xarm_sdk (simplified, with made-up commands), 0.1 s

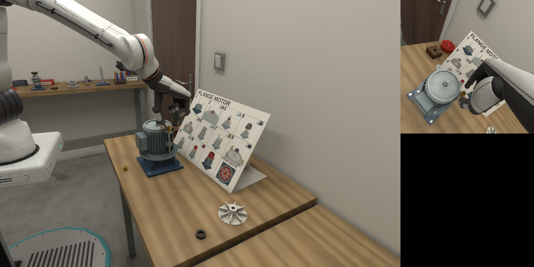R 611 -118 199, 0 1 -100, 86 50 1, 18, tips 21 38 176, 21 94 178, 9 62 106, -14 57 94, -30 56 84. Base. Camera 459 -889 512, 30 86 -41, 95 -32 3
arm.set_servo_cartesian([610.9, -117.6, 198.6, 179.5, -0.4, 120.2])
arm.set_gripper_position(114)
arm.move_thumb(21.3, 38.4, 176.3)
arm.move_index(21.4, 94.1, 178.2)
arm.move_middle(8.8, 62.0, 105.6)
arm.move_ring(-13.8, 56.9, 93.9)
arm.move_little(-30.1, 55.7, 84.3)
base.move(0.0, 0.0, 0.0)

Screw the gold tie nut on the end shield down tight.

arm.set_servo_cartesian([610.4, -117.9, 212.5, 179.5, -0.3, 120.2])
arm.set_gripper_position(117)
arm.move_thumb(21.1, 38.6, 176.4)
arm.move_index(21.1, 94.8, 178.2)
arm.move_middle(8.7, 62.0, 105.2)
arm.move_ring(-13.9, 57.7, 93.2)
arm.move_little(-29.9, 55.7, 84.3)
base.move(-0.1, -0.1, 0.0)
